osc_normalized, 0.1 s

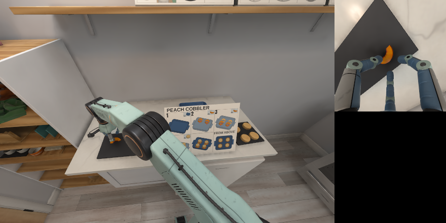R 483 506 65, 7 8 -99, 95 30 9, 41, tips 0 -29 146, 25 14 147, -25 14 147. Base. Camera 51 203 656, 72 -7 -69, -9 -100 0

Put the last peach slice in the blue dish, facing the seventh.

[-0.001, 0.001, -0.003, 0.000, 0.000, 0.000, 0.42, 0.000, 0.000, 0.000, 0.000, 0.000, 0.000, 0.000, 0.000, 0.000, 0.000, 0.000, 0.000]
